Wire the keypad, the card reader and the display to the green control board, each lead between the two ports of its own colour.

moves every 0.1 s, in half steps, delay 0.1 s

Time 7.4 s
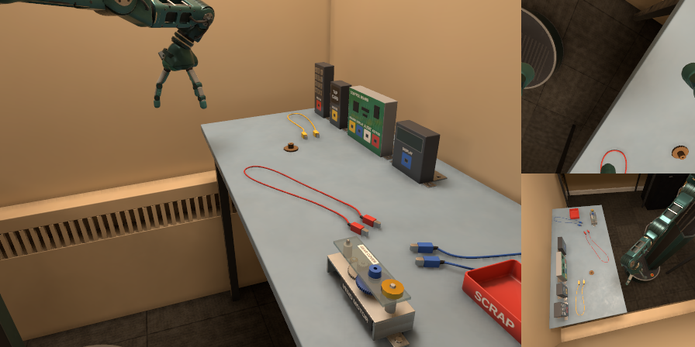C526 R438575531500600500596500526148t500416653i573542653m427542653e415501485

hold
R507508497502508501500t500506500i495497500m505497500e503516495
R518520494503522502500t500512500i490494500m510494500e505542480
R528534489506538501500t500511500i490494500m510494500e511574464
R532540480508548503500t500509500i491495500m509495500e509598451
R531542465508558505500t500506500i491495500m509495500
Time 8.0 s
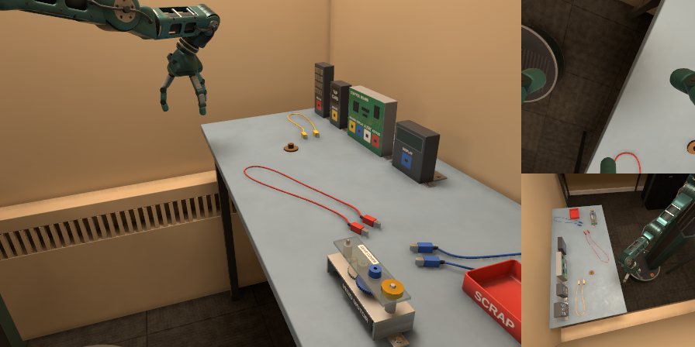C526 R443581528499600504600501503125t500429653i561535653m439535653e417514478

R527540449509564508500t500505500i491495500m509495500
R521536433511568509500t500505500i491495500m509495500
R513528419511570509500t500507500i491495500m509495500
R507520405511570509500t500508500i490494500m510494500
R501512397512568507500t500508500i490494500m510494500
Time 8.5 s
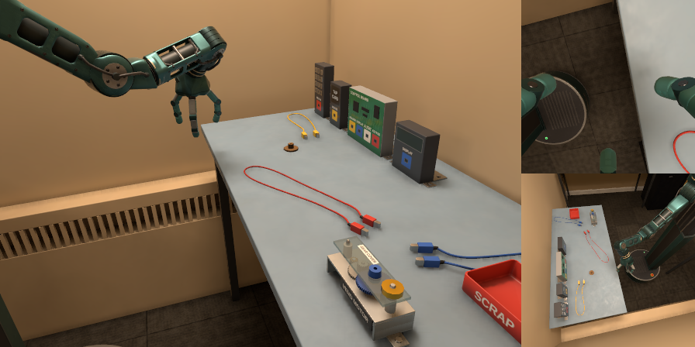C526 R447589513496599513586510450100t500438653i549528653m451528653e414539459

R496506394510564506500t500508500i490494500m510494500
R492500391510562504500t500508500i490494500m510494500
R491496393509560501500t500508500i489494500m511494500
R488496394510558499500t500509500i489494500m511494500
R488494394510558499500t500512500i489494500m511493500
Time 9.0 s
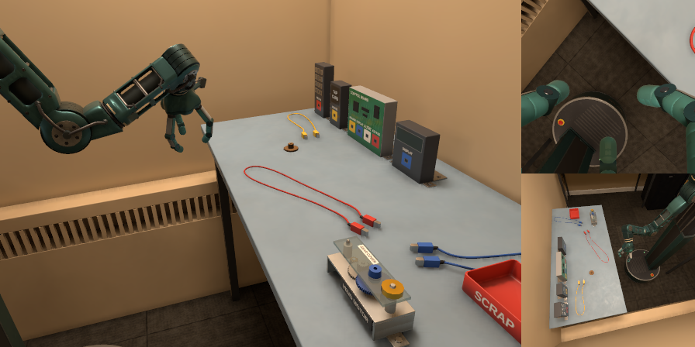C526 R445589482504597524541520411064t500452653i532518653m468518653e393562430

R488494394511560497500t500512500i495497500m505497500
R488492394512560496500t500513499i495497499m505497499
R487494393512562496500t500513499i496498499
R486494394512564496500t500506498i491495497m510494497
R486494394512564496500t500518492i473485486m527485486
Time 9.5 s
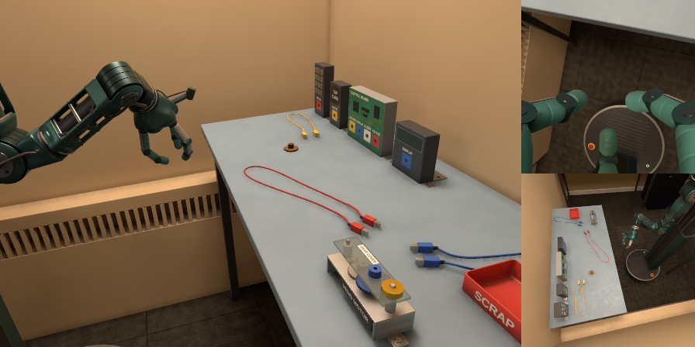C526 R442587454522593529488532406037t500471652i522513652m478513652e368568419

R487496395512566496500t500503501i501500501m500500501
R487498395514568497500t500510497i490494495m509495495
R485500396514570497500t500494504i514508506m486508506
R485500396511570497500m490506504
R484500398511570497500
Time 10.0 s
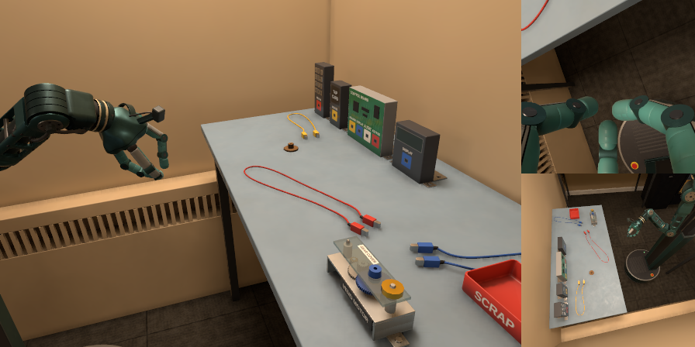C526 R438586427540589522438544434027t500476651i518511651m482510651e347567425

R484500398511570497500
R479502397511570497500
R477500396511570497500
R475496397511570497500
R472492398509568496500
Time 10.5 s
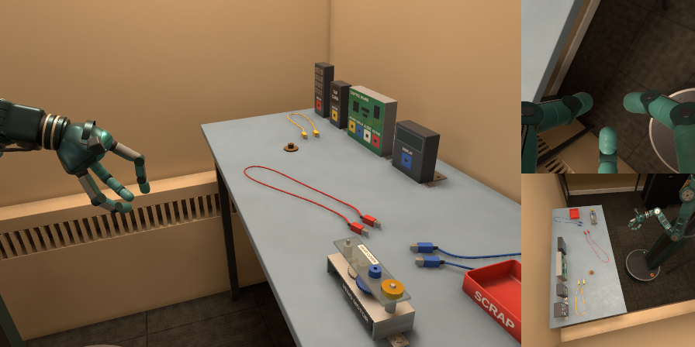C526 R432585400551586503415551489036t500474652i523513652m477513652e341563439

R470488404508564495500
R470486413506558494500
R471486425504550493500
R473486438503540495500
R479490454500530496500
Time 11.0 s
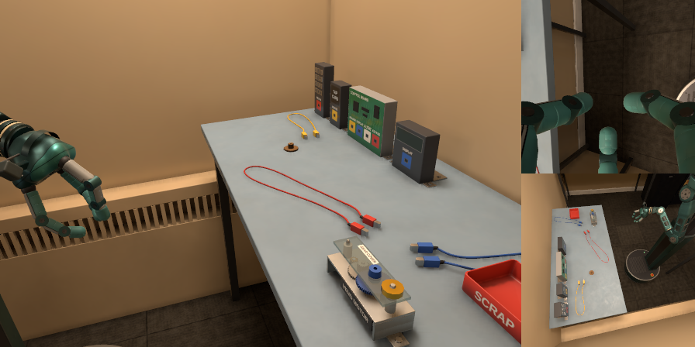C526 R424581379552584484423555533036t500474652i523513652m477513652e345562446

R485492467500522496500m501500500
R490496482501512498500t500503499i497498499m504498499
R495498492t500512495i486492494m515492493
Rt500504499i496498499m505497498
Rt500510496i488493494m512493494
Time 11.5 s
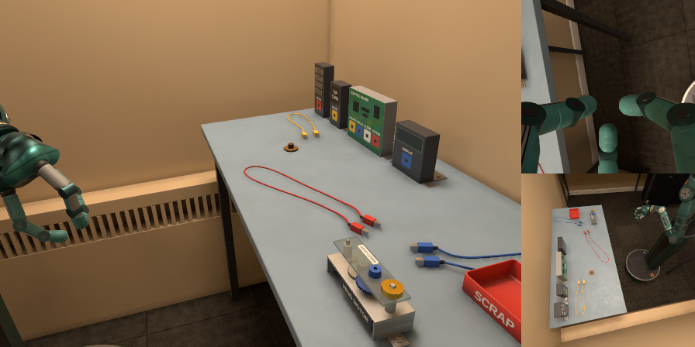C526 R422580374552583479428556541019t500481650i515509649m486508649e346562447

Rt500494503i507504504m492504504
hold
hold
Ri503502501 B500500502
B500500511
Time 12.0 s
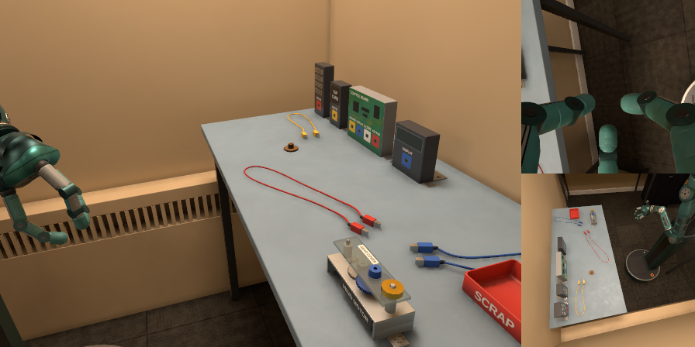C526 R422580374552583479428556541031t500476652i521512653m480512652e346562447

B500500523
B500500530
B500500523
B502500510
B508500500
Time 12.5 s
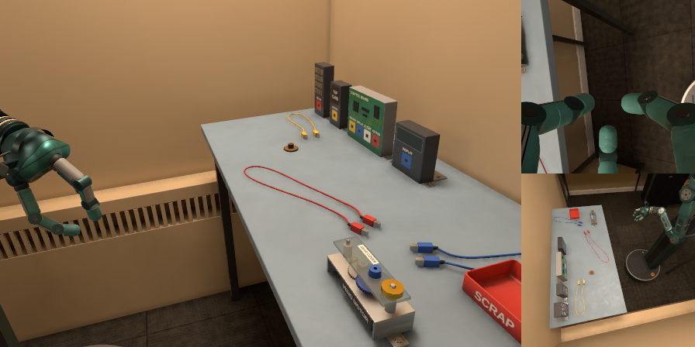C526 R425580380553583482425556535031t500476653i521512652m479512652e344562447

B517500499
B526500500
B535500501
B543500501
B550500502
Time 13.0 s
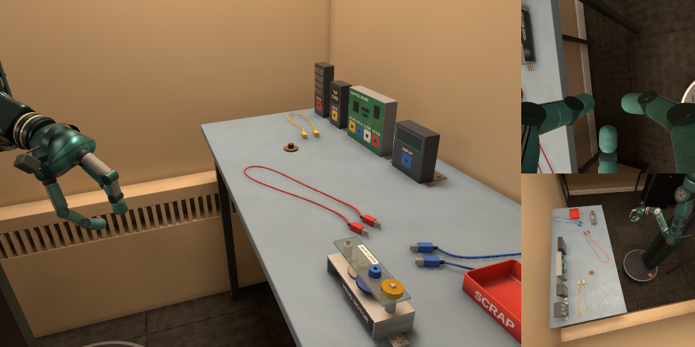C526 R439580385553583483425556535031t500476653i521512652m479512653e358562452

B556500502
B561500502
B566500503
B569500503
B572500503
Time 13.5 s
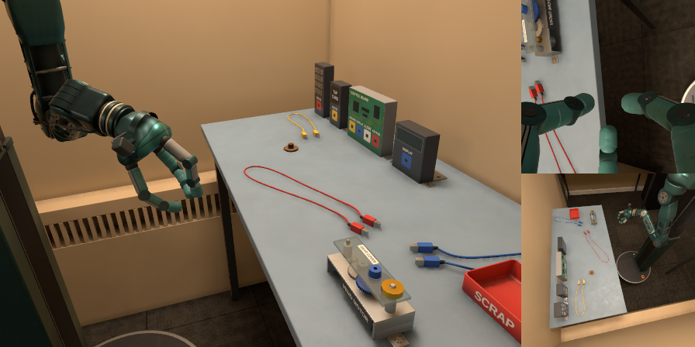C526 R470580396554583483425556535031t500476653i521512652m479512653e388562463

B573500503
B573500503
B571500503
B569500503
B565500503
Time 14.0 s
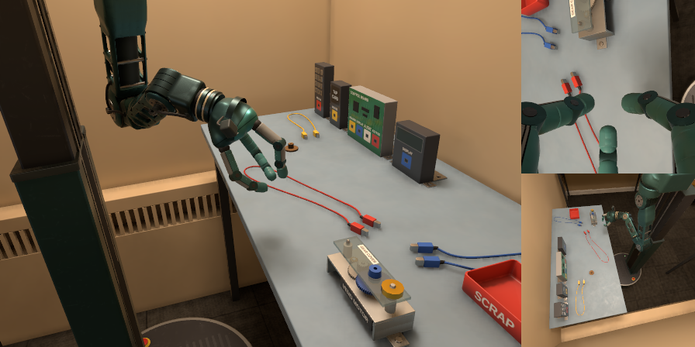C526 R506580410554583483424556534031t500476653i521512652m479512653e423562476

B560500502
B554500502
B548500502
B541500502
B533500501
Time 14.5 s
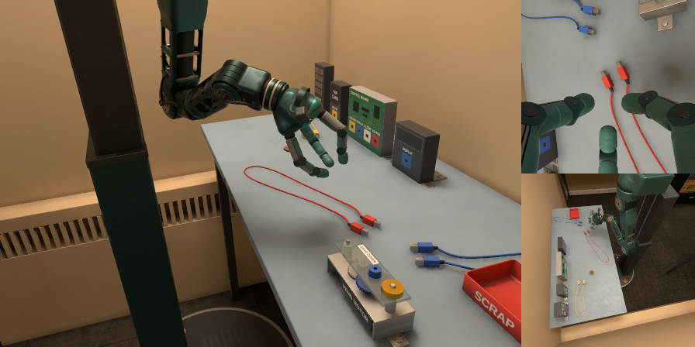C526 R530580420554583484424556533031t500476653i521512652m479512653e445562484

B524500501
B515500501
hold
hold
hold
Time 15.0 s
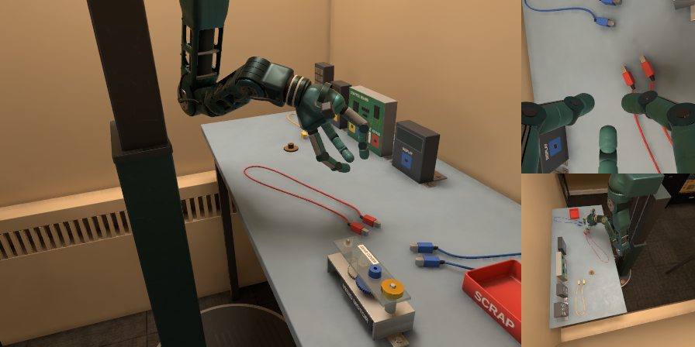C526 R539580423554583484424556533031t500476653i521512652m479512653e455562488

hold
hold
hold
R505502492497504498500
R505502480494506494500
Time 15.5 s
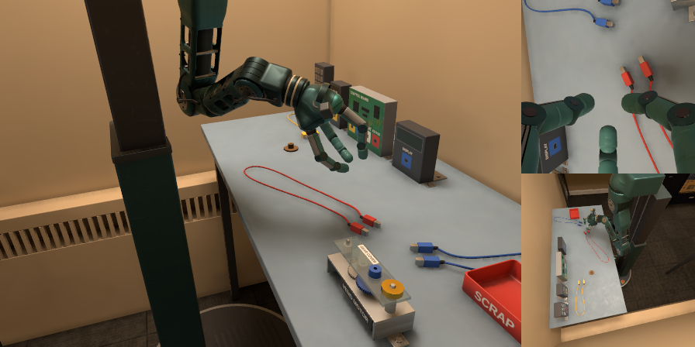C526 R538580422554582483424556533031t500476653i521512652m479512653e455562488

R499492478492508495500
R493480484490508496500
R493478493493506500500
R492482497496504502500
R496490500497504501500
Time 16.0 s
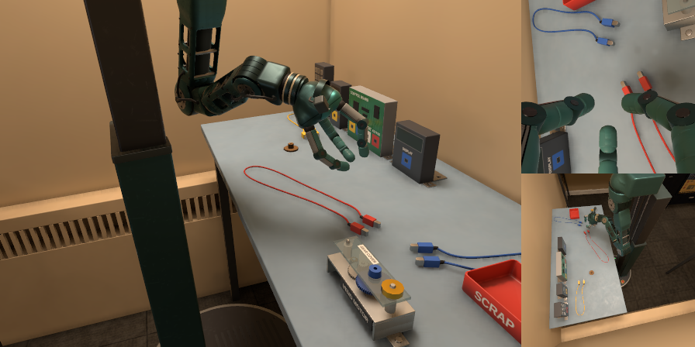C526 R537576419554580475427560534031t500476653i521512652m479512653e454561489

hold
R500500500500500500500
hold
hold
hold
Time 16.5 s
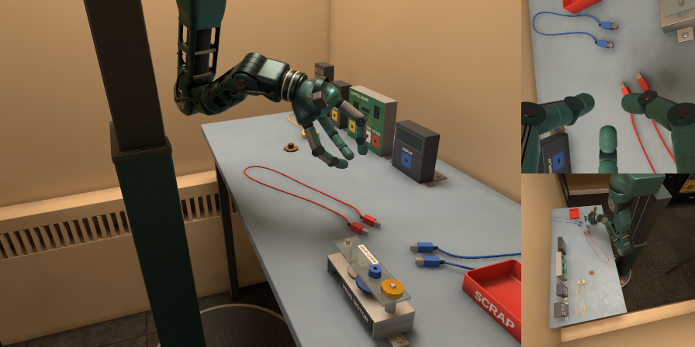C526 R537576419554580474428560534031t500476653i521512652m479512653e453561489

R502508501e500510500
R500524500e500524500
R500540500e502538501
R500552500e500542504
R500554500e498542503
R500548500e499542502
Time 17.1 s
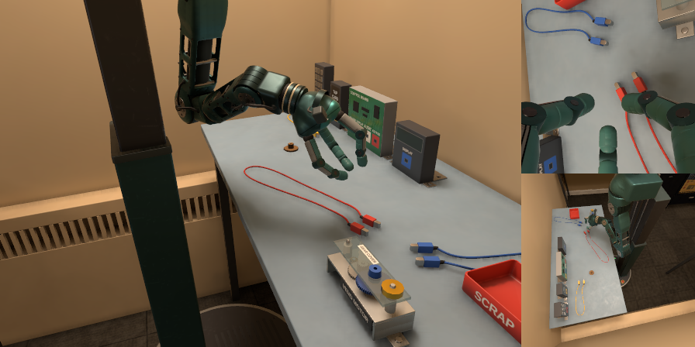C526 R537584419554580474428560534031t500476653i521512652m479512653e453568489

R500540500e502544501
R500542500e500544500
R500538500e503544499
R500528500e504544498
hold
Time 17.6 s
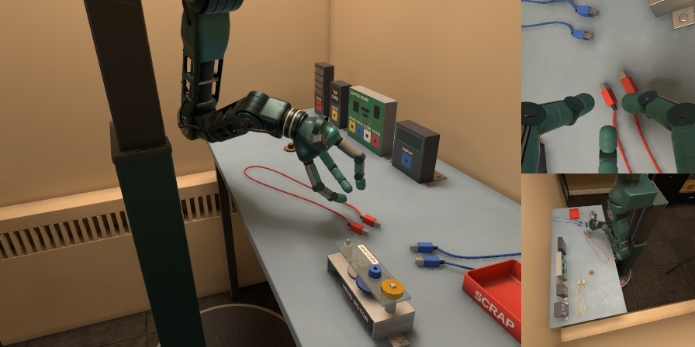C526 R537596419554580474428560534031t500476653i521512652m479512653e453581489

hold
hold
hold
hold
R495518497500498500500
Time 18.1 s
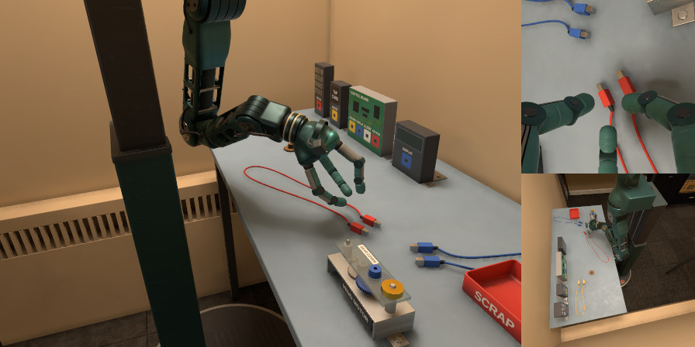C526 R537597419554580474428560534031t500476653i521512652m479512653e454582489

R489534495
R487536494500498500500
R490526496500498500500
R495514497
hold
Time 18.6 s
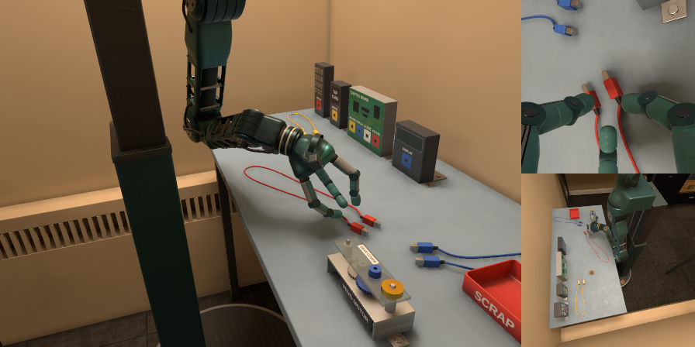C526 R535604418555580475427560533031t500476653i521512652m479512653e455581492

hold
hold
R515510491t500502499i498499499m503498499
R528522482501500498500t500506498i493496497m507496497
R525528483t500501499i498499499m502499499
R516528489t500503499i496498498m504498498
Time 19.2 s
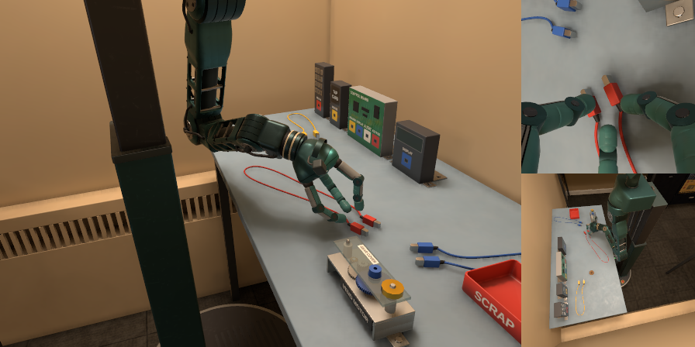C526 R538607415555580475428560533023t500479651i517510651m483510651e457583488

R508526495t500498502i503501502m497502502
R503520499t500501500i499500500m501499500
R499512502t500504498i495497498m505497498
Rt500499500i502501501m498501501
hold
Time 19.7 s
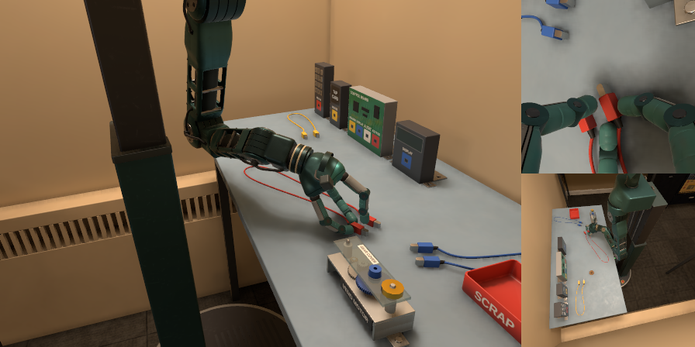C526 R540612415555580475428561533018t500481651i515509650m486508650e456583488

Rt500499502i502501502m498501502
Rt500503501i498499501m503498501
Rt500504501i497498501
Rt500505500i496498500m504498500
Rt500506500i496498500m505497500
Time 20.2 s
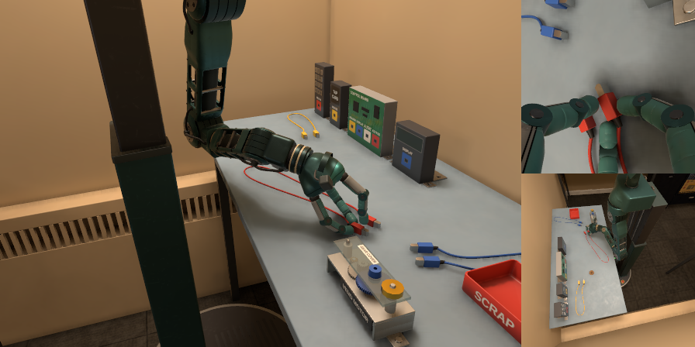C526 R539612414555580475428560533019t500482653i515509652m485509653e456583488

Rt500506500i496497500m505497500
Rt500505500i500500499m500500499
Rt500503498i496497498m505497497
Rt500507496i491495495m510494495
hold
Ri491495496
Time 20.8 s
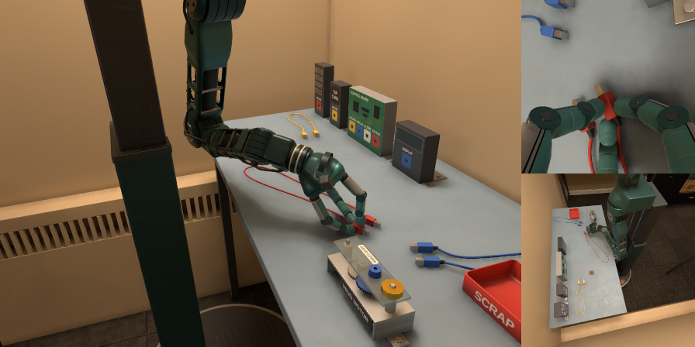C526 R539612414555580475428561533011t500488652i513508652m488507652e456583488

R500496500
R501488498
R501476498i491495496
R500466500t500504499i490494495m511494495
R500464500t500502499i492495496m509495495
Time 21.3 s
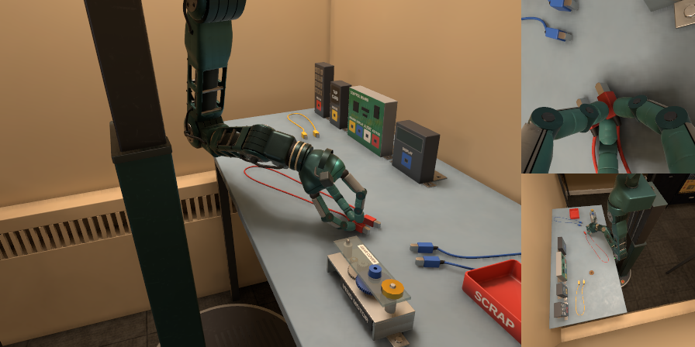C526 R540609414555580475428560533008t500491651i513507653m488507653e457583488

R500470500
R500482500m509495495
hold
hold
hold
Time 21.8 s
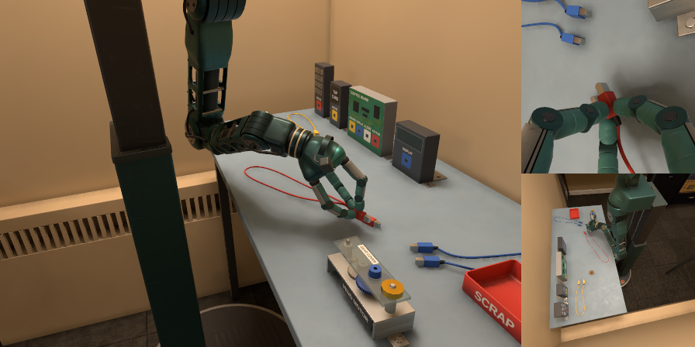C526 R539603414555580475428560533008t500492650i513507653m488507653e457584487

R511500512496492507500
R525500525490484513500
R536498537482476517500
R541496544478472520500
R547496557474468524500
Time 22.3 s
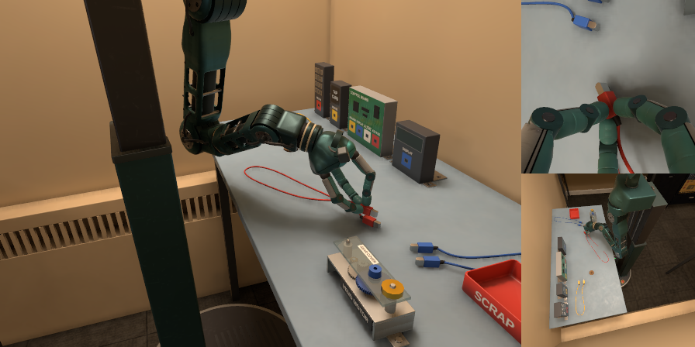C526 R545603420550583474419555518008t500492650i513507653m488507653e455585482

R549494568468468525500
R546492578463466522500
R540492584462466519500
R531496590461466518500
R521496595458468514500
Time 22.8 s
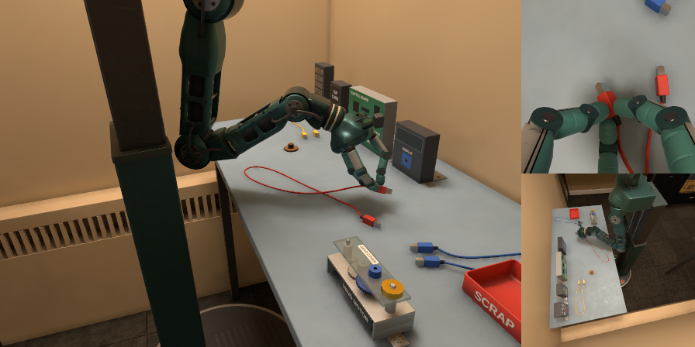C526 R557601441542581460410534474008t500492650i513507653m488507653e456587463

R511496596456468510500t500503499i491495495
R504496596455466507500i490494495m510494495
R496496597457466504500t500504498i489493494m511493494
R492498596457468501500
R490500595456468499500
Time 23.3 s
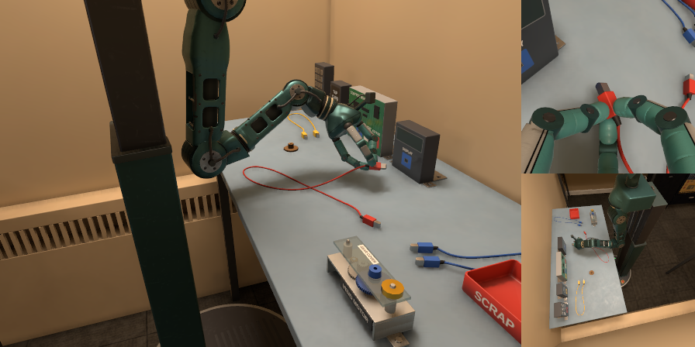C526 R558600466552564444421511440007t500492650i513507653m489507653e463588453

R488504594455468496500t500502499i491495495m509495495
R487510593457468494500t500501500i492495496
R487516593457468494500
R488522587459470493500
R489524578464474494500
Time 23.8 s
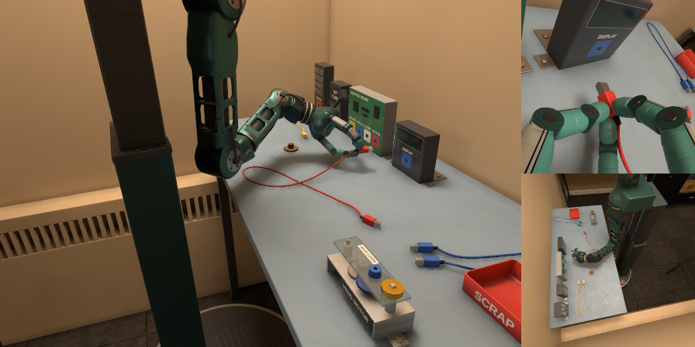C526 R555602490571537440441486421007t500492651i513507653m489507653e471589454

R489522564470480495500
R491518553474484496500
R493514538482488498500
R493510526488490500500
R496504514494494499500
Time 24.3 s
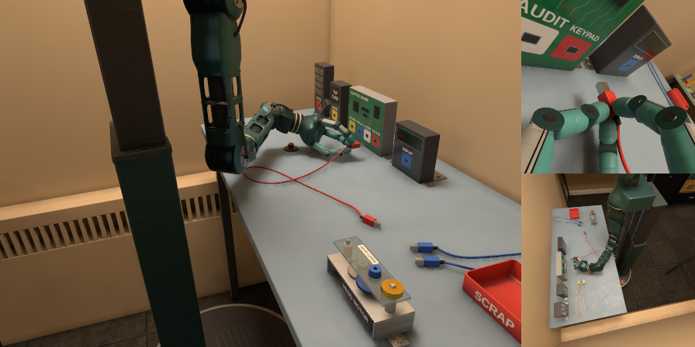C526 R553606502580523444451471418007t500492651i513507653m489507653e474589458

R500502504498498499500
hold
hold
R517500506505500503500
R530502512508500505500
R531502515510498504500
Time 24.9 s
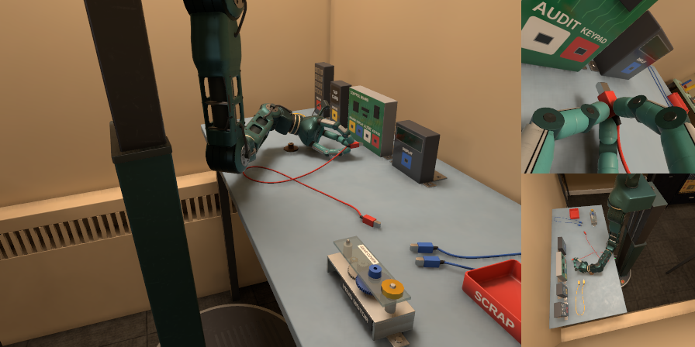C526 R555606504581523446452471417007t500492651i513507653m489507653e475589461

R523502512506498501500
R515500507
hold
hold
hold
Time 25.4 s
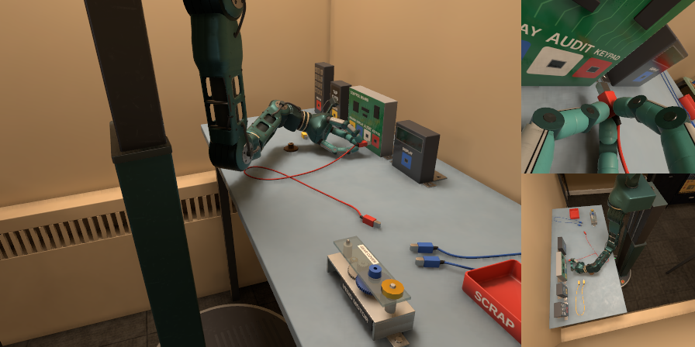C526 R560607506581526447453474416007t500492651i513507653m489507653e476589462

R505500503500498500500
R512502507498498499500
R516502508
R516500508
R515500507
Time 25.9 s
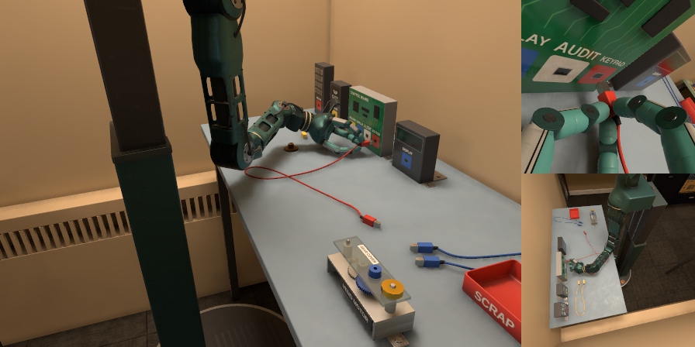C526 R563607507581525448454473415007t500492651i513507653m489507653e477589464

R512500503
R511500502
R510500504
hold
R506498501
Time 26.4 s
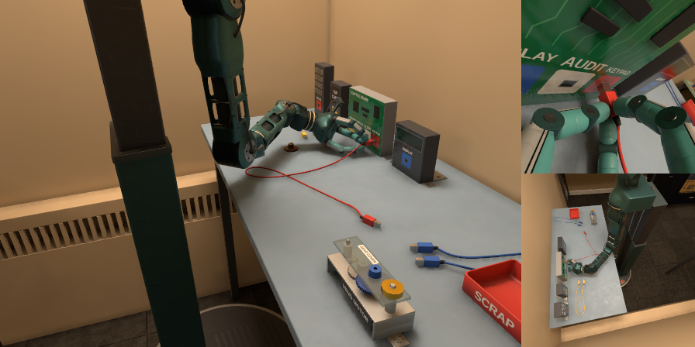C526 R565607508581525447454473416007t500492651i513507653m489507653e478589466

Rt500502499i491495495
Rt500501500i491495496
R504500500502498501500m509495496
R507498500504496505500
R512498500506494509500t500501499
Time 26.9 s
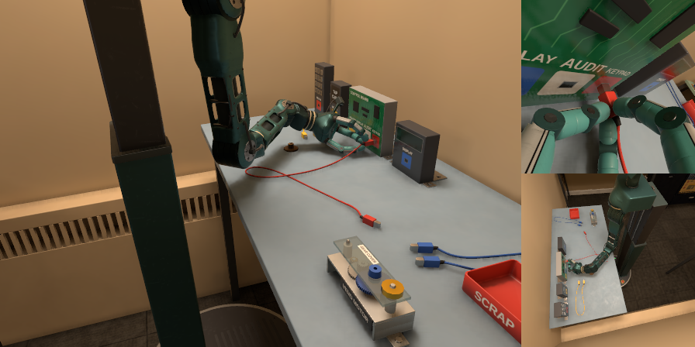C526 R565607508581527448455474415007t500493651i513507653m488507653e478589465

R512498503
R512498503
Rt500502499i490494495m511494494
Rt500503499m512493494
Ri489494494
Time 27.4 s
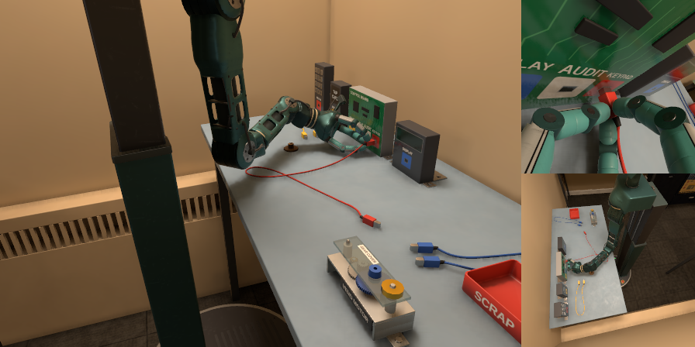C526 R566607508581531450457474414007t500493650i512507653m488507653e478589465

hold
Rt500501500i492495496m509495495
R506500501t500497500i495497497m506496496
R503500502t500491502i501500499m500500498
R502500501t500488502i504503500m496502499
R498500499t500490502i505503500m495503500
R490500496
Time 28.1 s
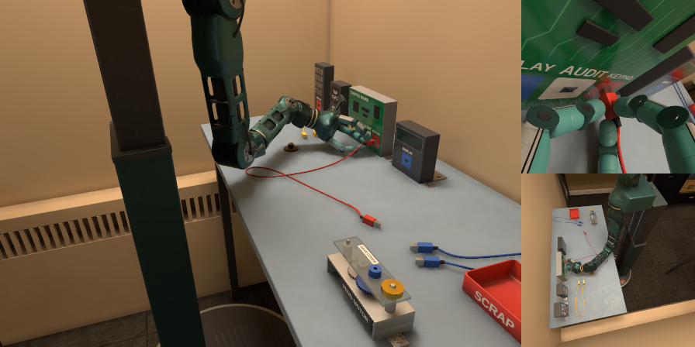C526 R566607508581531450457474414014t500485652i514508652m486508652e478589465

R483500494500502500500i502501500m496502500
R478500491m497502500
R476500490499504502500t500503500i498499500m501499501
R481502493t500506500i496498500m503498501
R489500495i496498500m504498500
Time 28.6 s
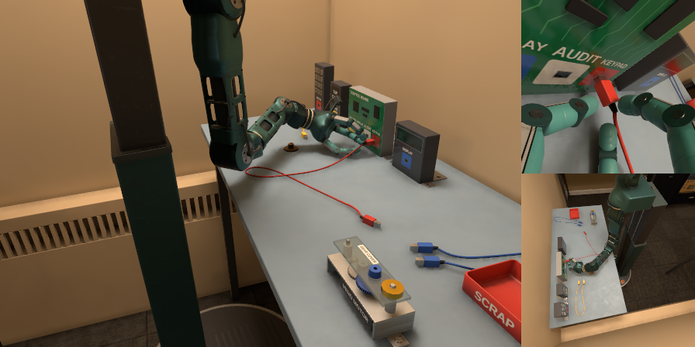C526 R561607507580531449456474414021t500482653i517510652m483510653e476589463

Rt500506500i496497500m505497500
R498500499t500506500i496497500m505497500
Rt500505500i496497500m505497500
R497500501t500506500i495497500m506497499
Rt500506500i495497500m506497499
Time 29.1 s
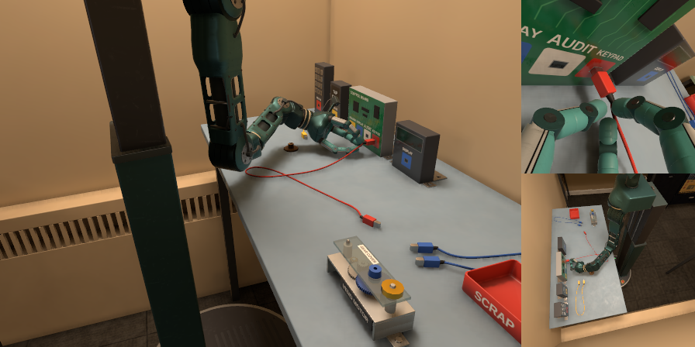C526 R560607506580531449455473415006t500491653i510506653m489506653e476589462

R502500501t500506500i495497500m506497500
R511500502t500506499i494497499m505497499
R518500504i493496499m507496499
R522498509t500506498i493496498m508496498
R523498512t500507497i493496496m507496496
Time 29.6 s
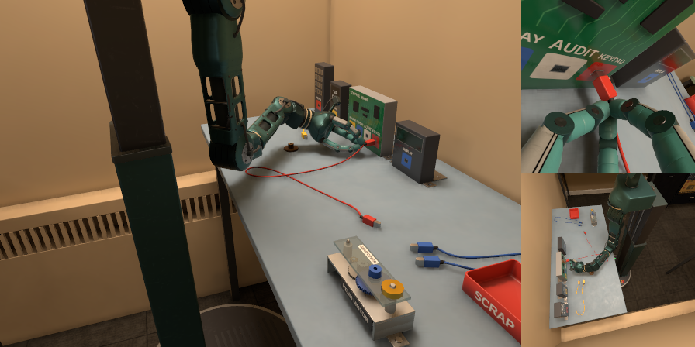C526 R562607507580531448455473415000t500494655i508504655m492505655e477589464

R528498515t500512495i488493493m512493493
R534500514t500512494
R536500513500498500500m512493493
R531502507
R526502504
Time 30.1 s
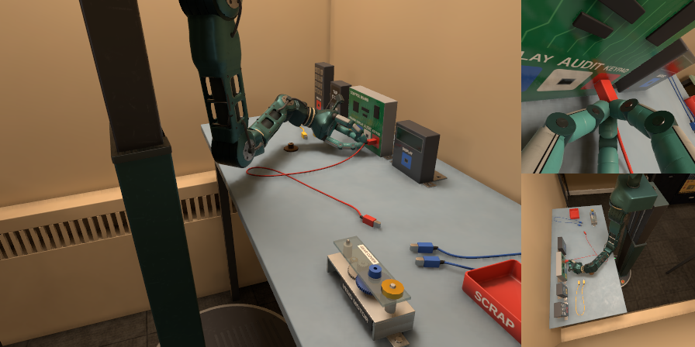C526 R563606509579531447454473416000t500494655i507504654m493504655e478589467

R522502502
R514504500t500506496i493496495m507496495
R507504497t500504497i494497497m506497497
R505504496t500495498i502501498m498501498
R501504494t500489498i507504498m493504498
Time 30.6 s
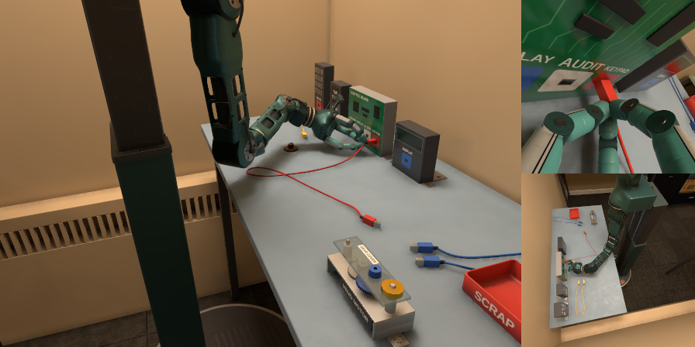C526 R563606508579531448454473415000t500494654i508504654m492504654e478589466

R498502496t500485499i513508498m486508498
R493498500i514508499m484509499
R485494509i507504501m485508500
R479490515m495503501
R474490519i499499501m502499501
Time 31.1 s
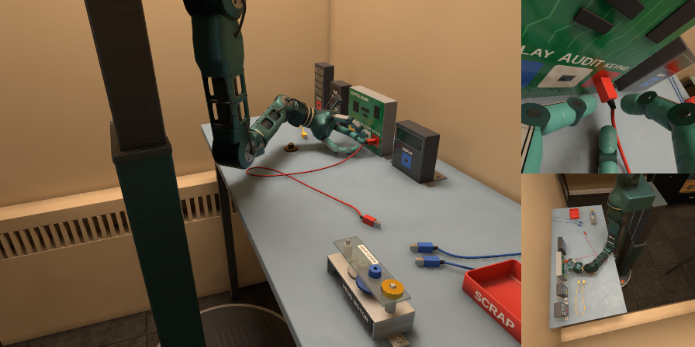C526 R561606509580531448455473415032t500478653i521512652m477513651e477589466

R475490517
hold
R495496504m502499500
hold
R500500500
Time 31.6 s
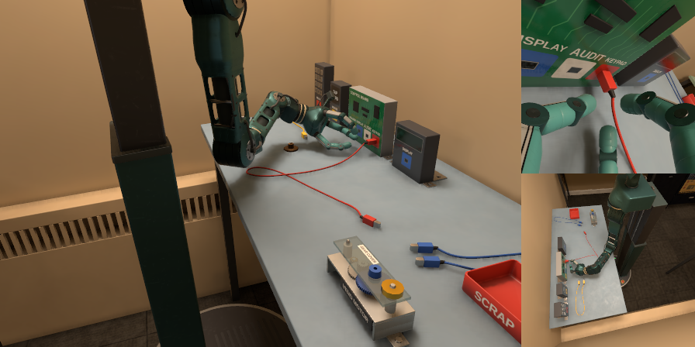C526 R557604512580531448455473415029t500478653i520511653m480511652e477589467

R500498496497500501500t500498500i501501500m499501501
R498486485488498504500
R493470470474494507500m499501500
R493454455462488512500
R492448445454482516500
